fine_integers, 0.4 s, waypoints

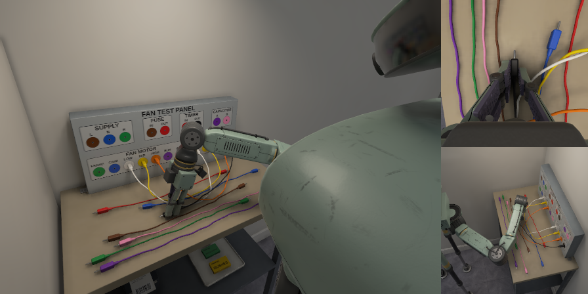R 649 88 24, -1 29 -96, 100 3 0, 12. Base. Camera 122 272 529, 74 -49 -46, -52 -85 7
64876,8784,2376,-20354,-20866,-2991,1223,0,0,0

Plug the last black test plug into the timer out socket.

65945,7612,7129,-21513,-19810,-3180,37,3,4,2
